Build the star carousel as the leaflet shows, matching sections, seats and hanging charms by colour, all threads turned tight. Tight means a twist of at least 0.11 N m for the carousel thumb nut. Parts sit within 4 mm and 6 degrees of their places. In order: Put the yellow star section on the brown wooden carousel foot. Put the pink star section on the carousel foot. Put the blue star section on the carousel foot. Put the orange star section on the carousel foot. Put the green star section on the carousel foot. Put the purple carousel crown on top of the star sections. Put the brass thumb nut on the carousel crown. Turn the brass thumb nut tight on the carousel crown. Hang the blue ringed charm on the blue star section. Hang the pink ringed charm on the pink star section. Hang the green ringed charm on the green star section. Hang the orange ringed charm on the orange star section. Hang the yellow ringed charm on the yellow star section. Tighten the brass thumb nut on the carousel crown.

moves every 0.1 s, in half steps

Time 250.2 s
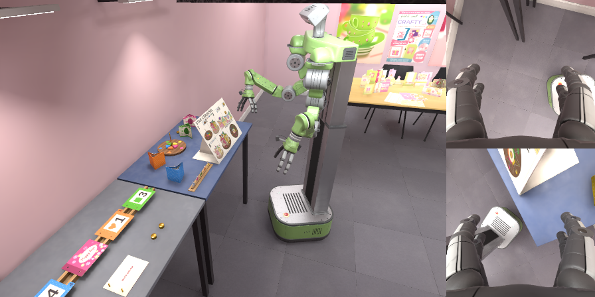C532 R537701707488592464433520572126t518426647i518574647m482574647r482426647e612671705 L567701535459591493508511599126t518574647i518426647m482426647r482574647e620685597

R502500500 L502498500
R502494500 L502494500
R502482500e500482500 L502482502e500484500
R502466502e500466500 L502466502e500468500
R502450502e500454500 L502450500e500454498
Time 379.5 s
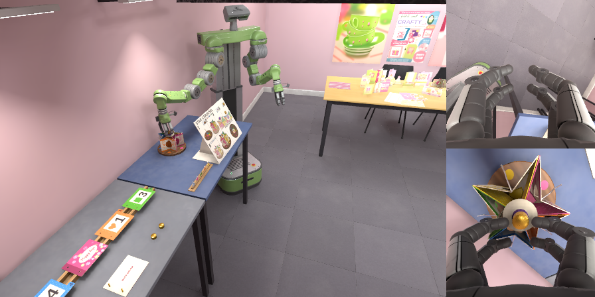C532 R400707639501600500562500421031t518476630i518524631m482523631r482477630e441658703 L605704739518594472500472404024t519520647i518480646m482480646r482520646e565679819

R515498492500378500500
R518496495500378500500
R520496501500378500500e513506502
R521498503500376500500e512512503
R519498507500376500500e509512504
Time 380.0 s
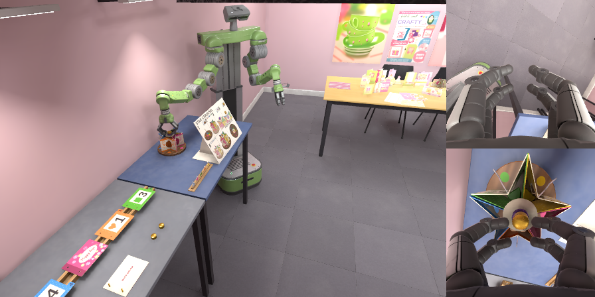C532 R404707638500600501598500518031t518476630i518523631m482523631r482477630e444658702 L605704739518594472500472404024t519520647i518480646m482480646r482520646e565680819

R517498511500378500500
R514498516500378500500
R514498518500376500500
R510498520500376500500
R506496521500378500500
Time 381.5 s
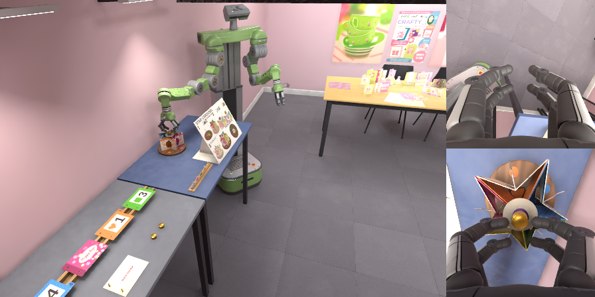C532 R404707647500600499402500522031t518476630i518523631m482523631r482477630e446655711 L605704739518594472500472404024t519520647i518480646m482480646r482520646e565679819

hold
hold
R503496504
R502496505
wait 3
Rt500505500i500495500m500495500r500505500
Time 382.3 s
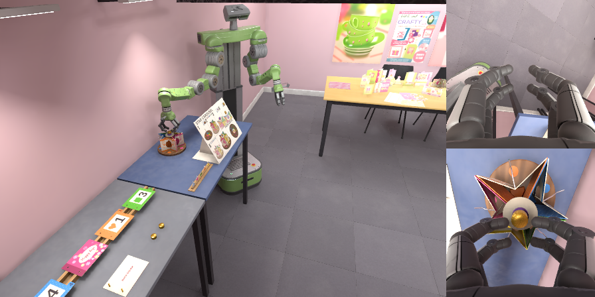C532 R404707647500600499402500522031t518476630i518523631m482523631r482477630e446655711 L605704739518594472500472404024t519520647i518480646m482480646r482520646e565679819

R500498500
Ri500495500m500495500
Rt500503500i500495500m500495500r500505500
Rt500498500i500495500m500495500r500505500
Rt500497500i500495500m500495500
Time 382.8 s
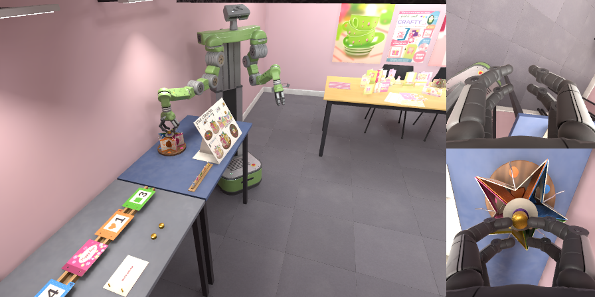C532 R404707646500600499402500522021t518481631i518517631m482516631r482484630e446655711 L605704739518594472500472404024t519520647i518480646m482480646r482520646e565679819

Ri500500499m500495500r500505500
Ri500501499m500495500r500505500
Rm500495500r500505500
Rm500495500r500505500
Rm500495500r500505500
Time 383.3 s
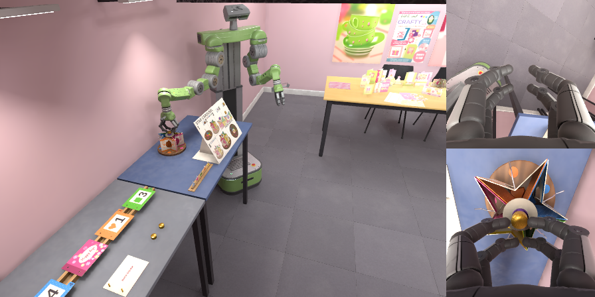C532 R404707647500600499403500522024t518478631i518518630m482509631r482491630e446655711 L605704739518594472500472404024t519520647i518480646m482480646r482520646e565679819

Rm500495500r500505500
Rt500505499i500498499m500498499r500501499
Rt500508498i500493497m500495496r500505496
Rt500512496i500487494m500489492r500510493
Ri500487494m500488492r500512493
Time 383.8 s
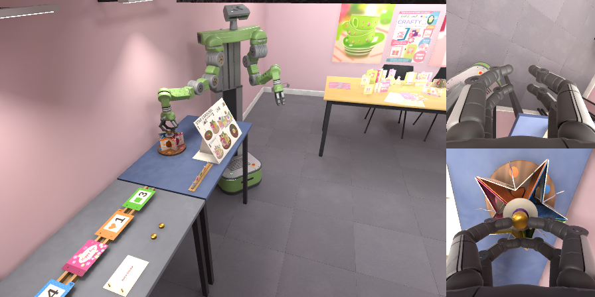C532 R404707646500600499402500522019t518482630i518517630m482506629r482494629e446655711 L605704739518594472500472404024t519520647i518480646m482480646r482520646e565679819

Rt500510496i500486494
Ri500486493
R501498503500504500500
R504498502500528500500
R509498500500556500500
R511498496500586500500
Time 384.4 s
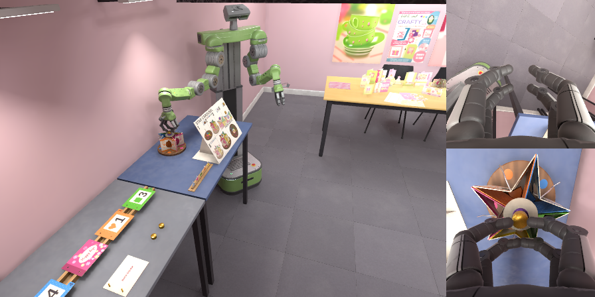C532 R405706646500600499412500547018t518483631i518517631m482506630r482494629e447656711 L605704739518594472500472404024t519520647i518480646m482480646r482520646e565679819

R512500493500606500500
R512500490500616500500
R508500488500618500500
R504500487501618498500
R501500485500618500500
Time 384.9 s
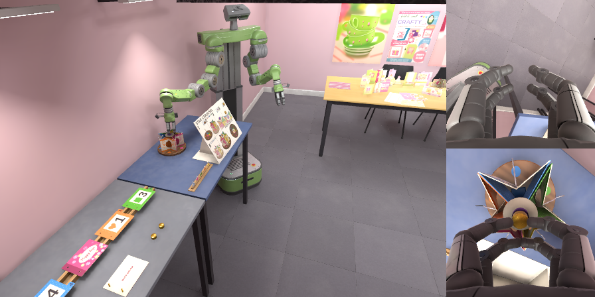C532 R408707642500600500494500600018t518482631i518517631m482506630r482494629e447659708 L605704739518594472500472404024t519520647i518480646m482480646r482520646e565679819

R495500487500616500500
R493500488500616500500
R490500488500618500500
R487500491500618500500
R483500494500618500500
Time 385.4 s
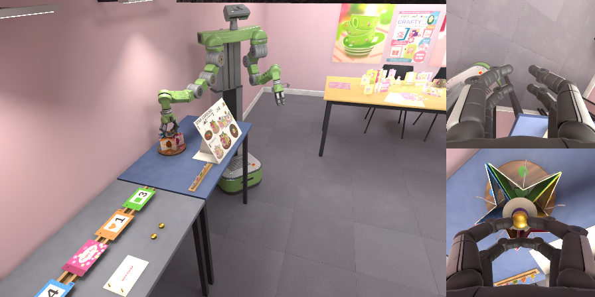C532 R406707638500600500583500555018t518483631i518517631m482506630r482494629e445659704 L605704739518594472500472404024t519520647i518480646m482480646r482520646e565679819

R481500497500618500500
R481498502500618500500
R481498506500618500500
R482500509497616501500
R483500512499618502500
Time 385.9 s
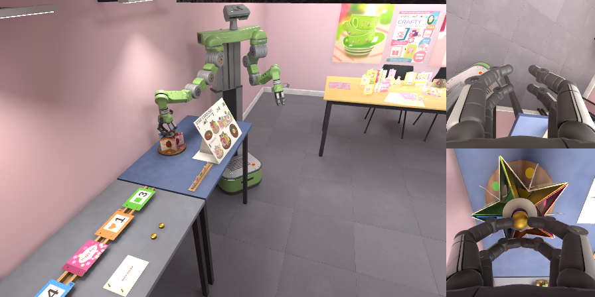C532 R401707638500600500590500456018t518483631i518517631m482506630r482494629e442658702 L605704739518594472500472404024t519520647i518480646m482480646r482520646e565679819

R486500515500618500500
R487500518500616500500
R490500520500618500500
R494500522500618500500
R498500523500618500500
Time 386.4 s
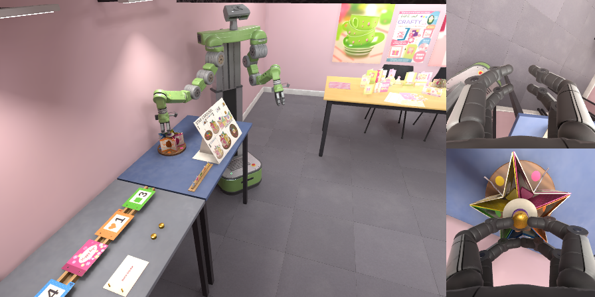C532 R399707642501600500507500400018t518483631i518517631m482506630r482494629e441660704 L605704739518594472500472404024t519520647i518480646m482480646r482520646e565679819

R502500523499618502500
R506500521499618502500
R508500520500618500500
R512500517500618500500
R515500514500616500500
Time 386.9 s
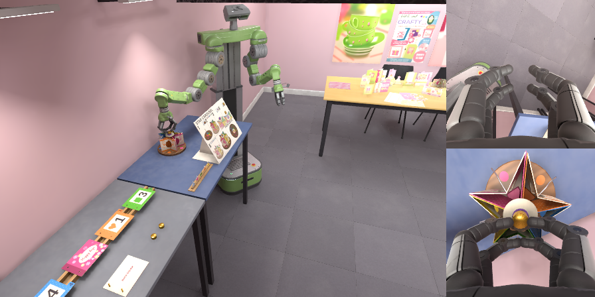C532 R401707646500600500417500445018t518483631i518517631m482506630r482494629e442666707 L605704739518594472500472404024t519520647i518480646m482480646r482520646e565679819

R517500511500616500500
R516500508500610500500
R511500505500572500500
hold
hold
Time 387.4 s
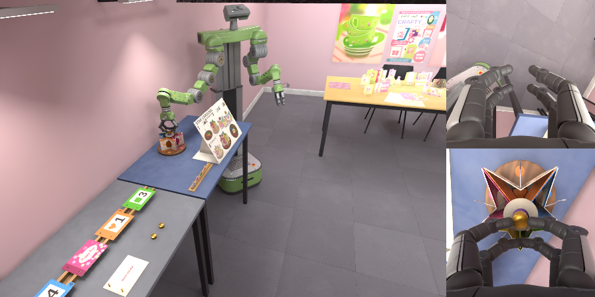C532 R404707647500600500400500504018t518483631i518517631m482506630r482494629e444669708 L605704739518594472500472404024t519520647i518480646m482480646r482520646e565679819

hold
Rt500505498i500492497m500494497r500506497
R498500504500494500500t500501500i500499500m500499500r500501500
R498500504500484500500t500499500i500501500m500501500r500499500
R496500503500472500500t500498500i500502500m500502500r500498500
R492500503500450500500t500497500i500503500m500502500r500498500
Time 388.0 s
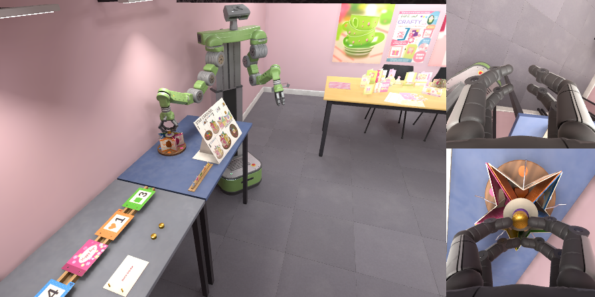C532 R403707647500600500400500490022t518481631i518519631m482507630r482492630e444668708 L605704739518594472500472404024t519520647i518480646m482480646r482520646e565679819

R488498501500426500500t500497500i500503500m500503500r500497500
R487496496500402500500t500492501i500508500m500513500r500487500
R487496494500386500500t500493500m500515500r500486500
R489496490500380500500t500497499i500504499
R491496487500378500500t500502499i500499500r500493501
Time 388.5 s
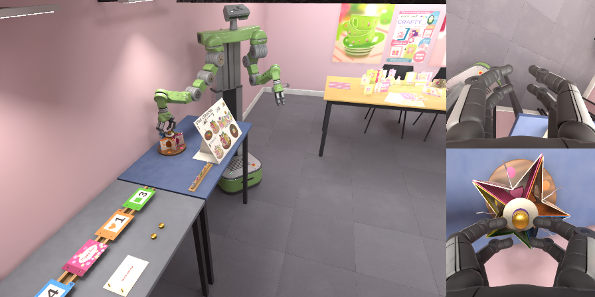C532 R399707645500600500448500414036t518474631i518526631m482522630r482479630e442664706 L605704739518594472500472404024t519520647i518480646m482480646r482520646e565679819

R495496484500376500500
R499498484500376500500
R503498486498378499500
R507496486498378499500
R511496487497378501500e503496490
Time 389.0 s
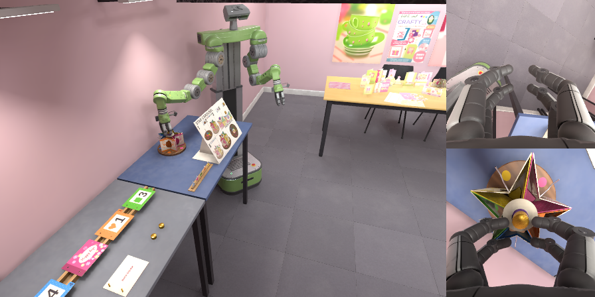C532 R400707640501600500553500415031t518476631i518524631m482523630r482477631e441659703 L605704739518594472500472404024t519520647i518480646m482480646r482520646e565679819

R513498491499378502500
R515498492500378500500
R518496495500378500500
R520498501500376500500
R520498505500378500500
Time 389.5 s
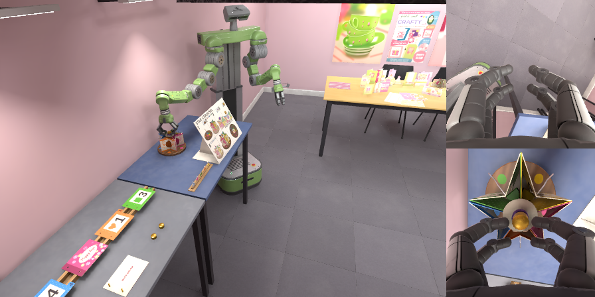C532 R404707638500600501600500508031t518476631i518524631m482523630r482477631e443658702 L605704739518594472500472404024t519520647i518480646m482480646r482520646e565680818

R519496507500378500500
R517498511500378500500
R515498514500376500500
R512498517500376500500
R508498520500376500500
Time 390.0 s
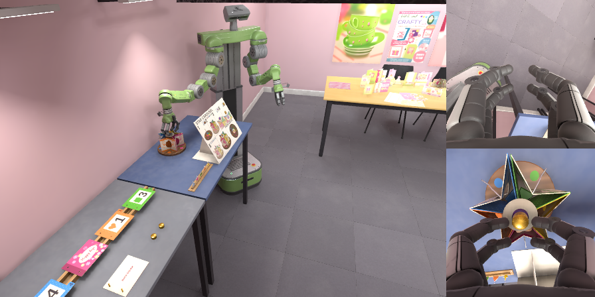C532 R407707640500600500539500592031t518476631i518524631m482523630r482477631e446659705 L605704739518594472500472404024t519520647i518480646m482480646r482520646e565680818

R506498521500378500500
R501498521500378500500
R498498521500378500500
R494498522500376500500
R489498519500376500500
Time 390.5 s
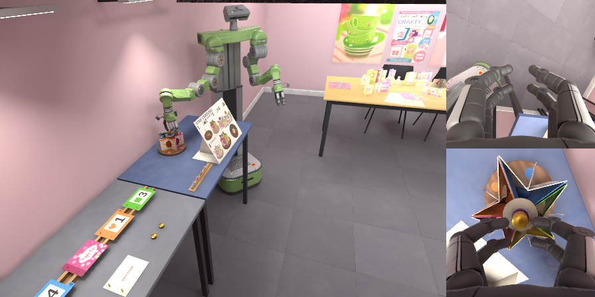C532 R407707645500600500436500577031t518476631i518524631m482523630r482477631e447658709 L605704739518594472500472404024t519520647i518480646m482480646r482520646e565680818

R486498515500378500500
R486498511500386500500
R492498507500426500500
R498496504500470500500
hold
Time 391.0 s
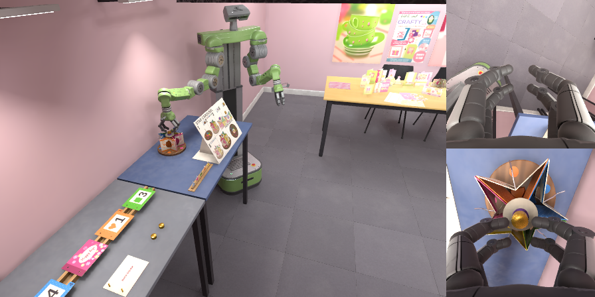C532 R404707647500600500402500522031t518476631i518524631m482523630r482477631e446655711 L605704739518594472500472404024t519520647i518480646m482480646r482520646e565680818

R501498503
Rt500505500i500497500m500498501r500503500
Rt500507500i500495500m500495501r500505500
R499498502i500495500m500495500r500505500
Ri500494500m500494500r500505500
Rt500497500i500494500m500494500r500505500
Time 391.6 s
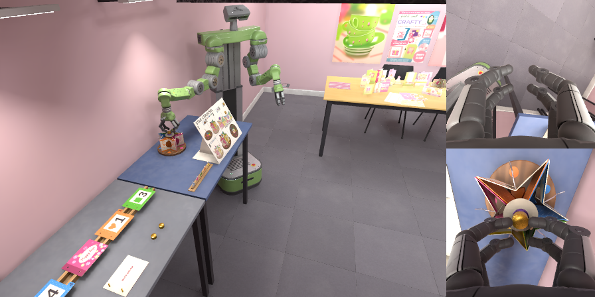C532 R404707646500600500402500522021t518482631i518519631m482519631r482482631e446654711 L605704739518594472500472404024t519520647i518480646m482480646r482520646e565680818

Ri500497500m500495500r500505500
Ri500500499m500494499r500505499
Rm500494500r500505500
Rm500495500r500505500
Rm500495500r500505500
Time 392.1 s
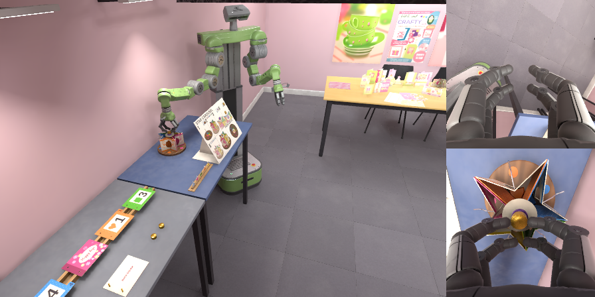C532 R404707646500600500403500522023t518479631i518518631m482510631r482489631e446654711 L605704739518594472500472404024t519520647i518480646m482480646r482520646e565680818

Rm500495500r500505500
Rm500495500r500505500
Rt500505499i500498499m500498499r500502499
Rt500508497i500492497m500494496r500506496
Rt500511495i500487494m500489492r500510492
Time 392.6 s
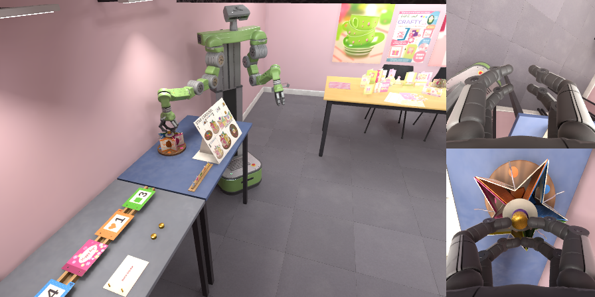C532 R404707646500600500402500522020t518481631i518517630m482506631r482493630e446654711 L605704739518594472500472404024t519520647i518480646m482480646r482520646e565680818

Rt500510495i500486493m500488492r500512492
Rt500510496i500487494
hold
Rr500511494
R501498503500504500500i500486493
R504500502500528500500
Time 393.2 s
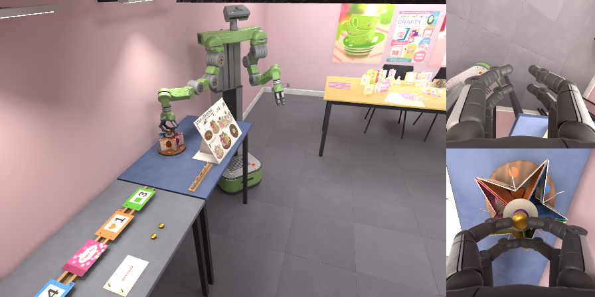C532 R404707646500600500403500525018t518483631i518516630m482505629r482494629e446654711 L605704739518594472500472404024t519520647i518480646m482480646r482520646e565680818

R509500500500556500500
R511500496500586500500
R512500493500606500500
R512500490500616500500
R509500487500618500500
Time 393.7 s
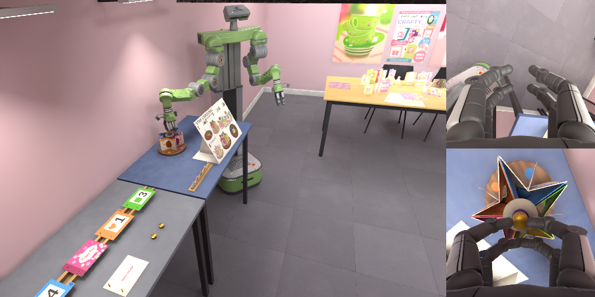C532 R407707644500600500454500589017t518483631i518516630m482505629r482494629e447658709 L605704739518594472500472404024t519520647i518480646m482480646r482520646e565680818

R505500485500618500500
R501498485500618500500
R498500486498618499500
R494500486498618499500
R491500487500616500500
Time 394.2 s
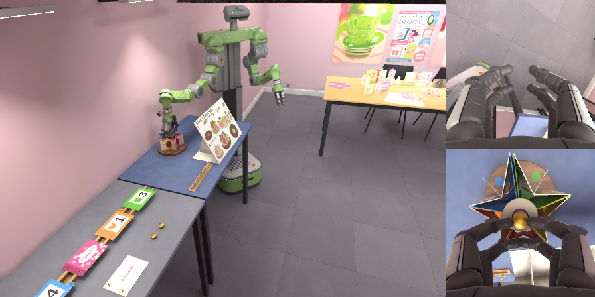C532 R407707640500600500554500584017t518483631i518517631m482505629r482494629e446659705 L605704739518594472500472404024t519520647i518480646m482480646r482520646e565680818

R487500489500616500500
R485500490500618500500
R483500494498618499500
R483500498498618499500
R481500502500618500500
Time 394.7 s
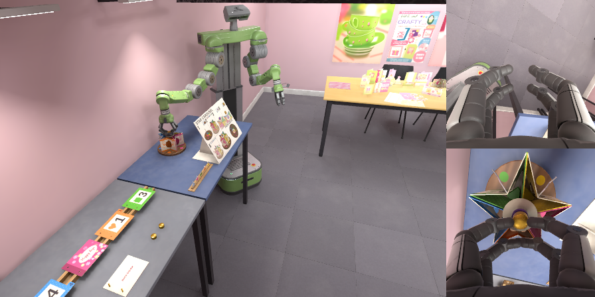C532 R403707638500600500600500495017t518484631i518517631m482505629r482494629e443658702 L605704739518594472500472404024t519520647i518480646m482480646r482520646e565680818

R481500506500616500500
R482500509499616502500
R485500513499616502500
R488500516500618500500
R489500517500618500500
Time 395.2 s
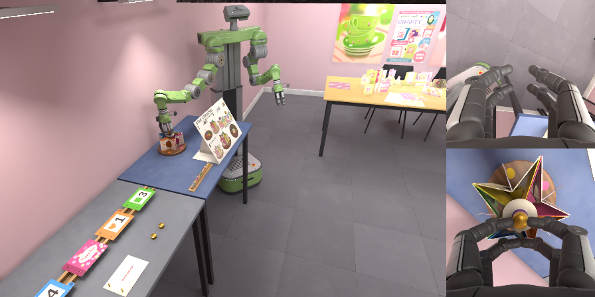C532 R399707640500600500546500411017t518484631i518517631m482505629r482494629e441659703 L605704739518594472500472404024t519520647i518480646m482480646r482520646e565680818

R493500519500618500500
R497500521500618500500
R501500521500618500500
R506500521500618500500
R509500518500618500500
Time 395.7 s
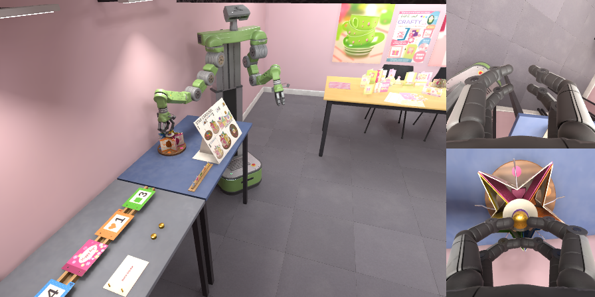C532 R400707644500600500447500416017t518483631i518517631m482505629r482494629e441664706 L605704739518594472500472404024t519520647i518480646m482480646r482520646e565680818

R512500517500618500500
R514500513500616500500
R515500510500618500500
R516500508500610500500
R511500505500572500500
